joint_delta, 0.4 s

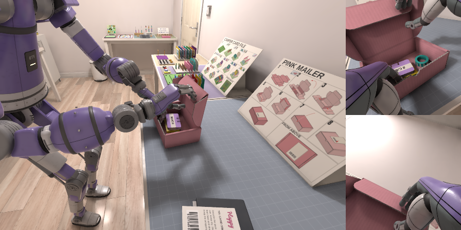R joints 38 27 -29 93 18 5 18, 601 -81 940, 74 47 -48, 47 16 87, 33, tips 15 23 124, 21 70 125, 4 71 125, -13 71 121. L joints 46 18 -50 103 10 -73 67, 469 -24 807, -5 -34 -94, -99 -10 10, 53, tips 15 -13 124, 21 -81 126, 4 -81 125, -12 -83 122. Torso joints 455. Base. Camera 551 -580 1214, 1 83 -56, 100 1 3

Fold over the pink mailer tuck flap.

R521557518654550224544499t500500500i500500500m500497500r500500500 L533517536599548394510487t501488499i500507500m500503500r500502500 B500500500
